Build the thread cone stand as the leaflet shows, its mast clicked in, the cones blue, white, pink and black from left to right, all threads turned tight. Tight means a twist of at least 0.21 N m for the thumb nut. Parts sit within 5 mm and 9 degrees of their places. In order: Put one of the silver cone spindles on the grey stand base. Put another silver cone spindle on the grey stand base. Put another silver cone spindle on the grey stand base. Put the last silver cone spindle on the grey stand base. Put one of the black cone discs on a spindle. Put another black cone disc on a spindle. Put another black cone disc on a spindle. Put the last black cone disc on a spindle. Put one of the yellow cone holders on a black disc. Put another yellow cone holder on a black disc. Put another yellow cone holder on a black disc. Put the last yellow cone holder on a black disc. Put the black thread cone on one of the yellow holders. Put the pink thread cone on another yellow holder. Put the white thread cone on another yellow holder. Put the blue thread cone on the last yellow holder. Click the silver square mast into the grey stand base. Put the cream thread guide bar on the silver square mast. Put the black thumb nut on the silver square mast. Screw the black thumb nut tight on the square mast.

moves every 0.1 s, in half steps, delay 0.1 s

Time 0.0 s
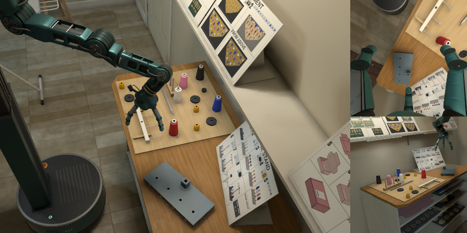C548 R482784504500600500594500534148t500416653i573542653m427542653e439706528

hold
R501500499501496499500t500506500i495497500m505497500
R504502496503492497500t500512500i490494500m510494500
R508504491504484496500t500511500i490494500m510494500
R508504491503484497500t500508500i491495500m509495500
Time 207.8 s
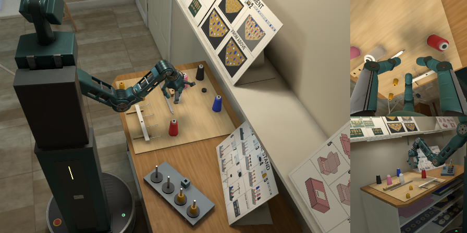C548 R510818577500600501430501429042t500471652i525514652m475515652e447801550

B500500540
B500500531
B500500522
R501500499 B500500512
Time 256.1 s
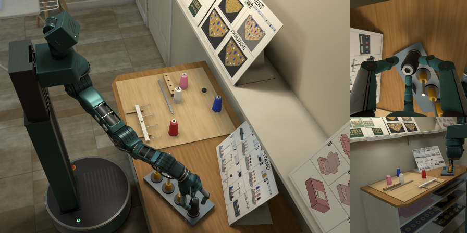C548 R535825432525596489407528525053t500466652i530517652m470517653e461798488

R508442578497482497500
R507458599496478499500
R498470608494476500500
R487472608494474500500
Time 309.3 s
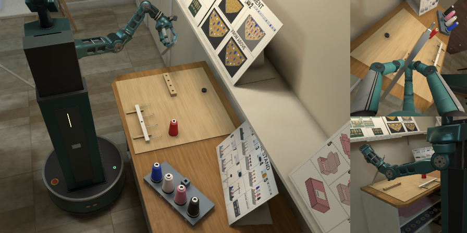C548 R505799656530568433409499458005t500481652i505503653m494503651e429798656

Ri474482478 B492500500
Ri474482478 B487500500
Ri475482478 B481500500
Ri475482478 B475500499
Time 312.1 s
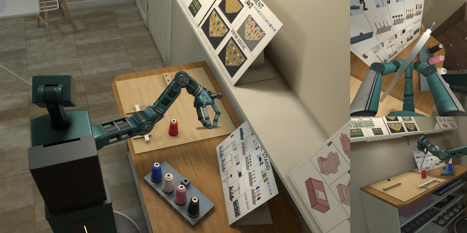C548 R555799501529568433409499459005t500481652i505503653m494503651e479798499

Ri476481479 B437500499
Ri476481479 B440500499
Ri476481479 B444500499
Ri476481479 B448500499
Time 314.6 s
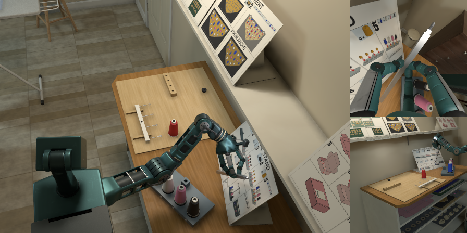C548 R572799445529568432408499460005t500481652i505503653m494503651e496798446

R475480526490492493500t499525486i477480480m525485478
R462470539483488489500t499525486i477480480m525485478
R450462549477484486500t499525486i477480480m525484478
R437456553476482485500t499525486i477480480m525484478
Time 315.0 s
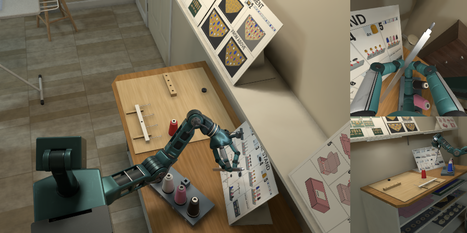C548 R565792452540557428412500452005t500481652i505503653m494503651e489803453

R428454550474484483500t499525486i477480480m525484478
R421452546474486483500t499525486i478480480m525484478
R417454542474486483500t499525486i478480480m525484478
R411460536474486483500t499525486i478480480m525484478
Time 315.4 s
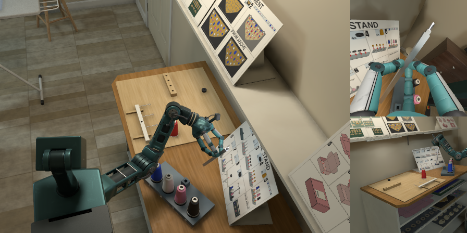C548 R550782462554538425419501442005t500481652i506503653m495503651e477810461

R408478528476486482500t499525486i478480480m525484478
R412508515477484483500t499525486i478480480m525484478
R419536502477482483500t499525486i478480480m525484477
R425550491479484485500t499525486i478480480m525484477
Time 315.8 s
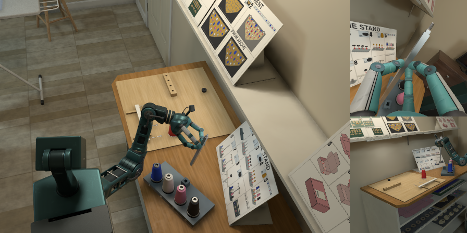C548 R534781466566521427426500433005t500481652i506503653m495503651e466819463

R439554488484488487500t499525486i478480480m525484477
R466550492491494492500t499525486i478480480m525484477
R490540496t499525486i478480480m525484477
R501522499t499525486i478480480m525484477
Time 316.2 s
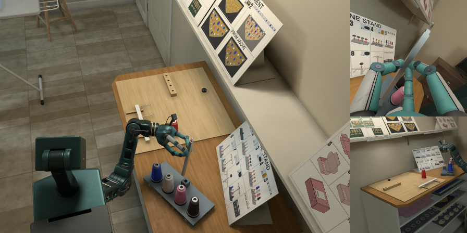C548 R524791465573508432431500427005t500481652i506503653m495503651e453837454

Rt499525486i478480481m525484478
R500500500t499525486i478480481m525484477
Rt499525486i478480481m525484477
Rt499525486i478480481m525484477
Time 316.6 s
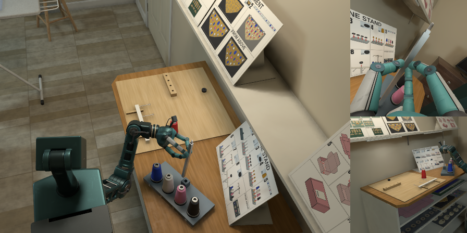C548 R524793464572508431431500428005t500481652i506503653m495503651e452838453

Rt499525486i478480481m525483477
R500502500497500497500t499525486i479480481m525483477
R500506500494500494500t499525486i479480481m525483477
R500508500490502493500t499525486i479480481m525483477
R500508500490502490500t499525486i479480481m525483477
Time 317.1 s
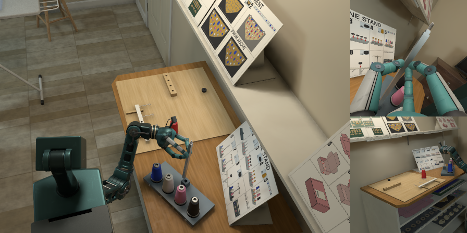C548 R524793464572505431431499428005t500481652i506503653m495503651e452839452

R501510499493502493500t499525486i479480481m526483477
R500512497496502496500t499525486i479480481m526483477
R499510499t499525486i479480481m526483477
R500510500t499525486i479480481m526483477
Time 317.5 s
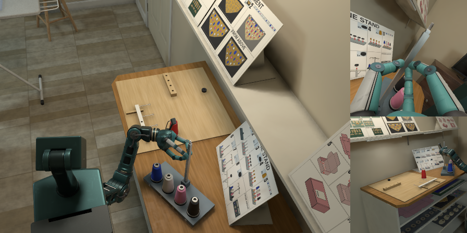C548 R524795464571498430430499429005t500481652i506503653m495503651e451842449

R500508500t499525486i479480481m526483476
R500510500t499525486i479480481m526483476
R500510500t499525486i479480481m526483476
R500508500t499525486i479480481m526483476
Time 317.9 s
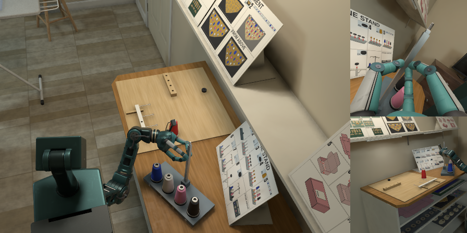C548 R524798464571498430430499429005t500481652i506503653m495503651e450843448

R500506500t499525486i479480481m526483476
Rt499525486i479480481m526483476
R499500499t499525486i480480482m526483476
Rt499525486i480480482m526483476
Rt499526485i478479480m527482474
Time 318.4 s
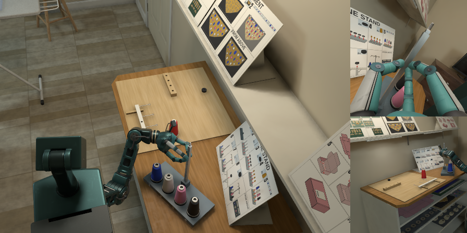C548 R524799464571498430430499429005t500481652i506503653m495503651e450843448

R500510500t499527484i477479478m528481472
R500524500t499527484i476479478m528481472
R499532499t499527484i476479478m528481472
R499530499t499527484i477479478m528481472
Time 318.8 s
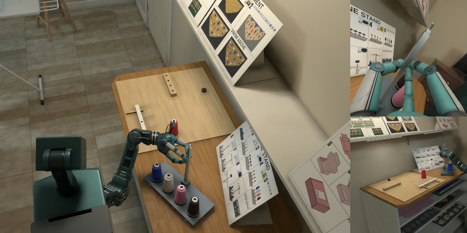C548 R524803464571498430430499429005t500481652i506503653m495503651e449845446

R500526500t499528483i476478477m528484475
R500524500t499528484i476478478
R500528500501500501500t499527484i468482471
R501534501t499527484
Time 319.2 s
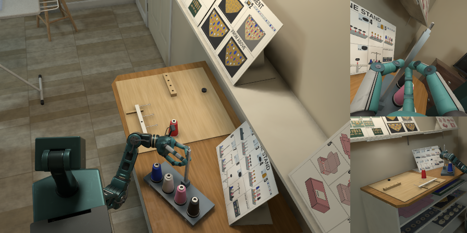C548 R524805464571497430430500429004t500481652i506503653m495503651e448846444

R503532503t500527485
hold
hold
hold
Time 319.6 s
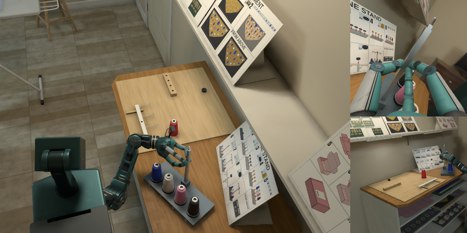C548 R524807464571497430430501429004t500480652i505503653m496503650e448847443

R501516499
R501510499
R503504500
R501500499
R501494499m527484476
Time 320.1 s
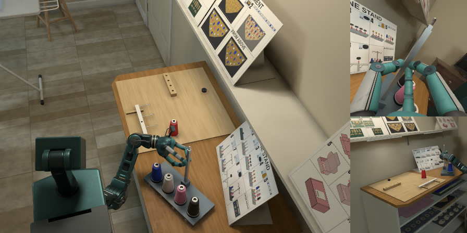C548 R524807464571498430430500429004t500480652i505503652m495503650e448846444

R500492497
R500492497
R500492497
hold
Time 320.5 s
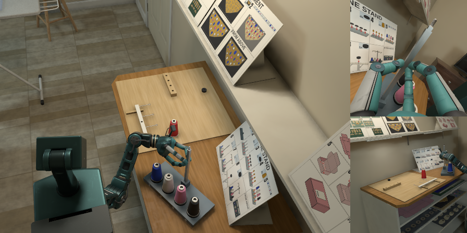C548 R524806464571499430430499429004t500481652i505503652m495503651e448846444

hold
R500496497
R500502497t500521489i475486480m522487483
Rt500507497i491495494m508495495
Rt500499500i501500500m499500500
Rt500499500
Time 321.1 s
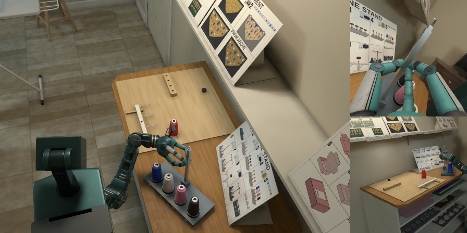C548 R524806464571499430430499429006t500479652i506503653m494503651e448846444

Rt500499500i501500500m499501500
Rt500499499i501501499m499501499
Rt500495499i505503499m494503500
Rt500488500i514508500m486508501
